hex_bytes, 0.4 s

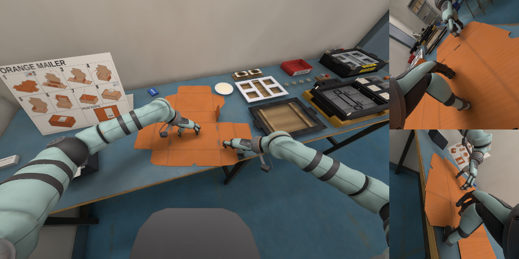R 159 546 256, -18 98 7, -85 -20 49, 34, tips 11 6 92, 13 70 91, 5 37 63. L -29 540 342, 1 100 1, -98 1 -18, 68, tips 13 2 104, 18 -80 105, 4 -78 104. Base. Head 0 46. Camera 553, 0 83 56, 100 0 0

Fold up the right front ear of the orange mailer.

8348756D75CE94281CA5281081C7F3800800800800800800800800800800800800293800800800800800800800800800800800800800800
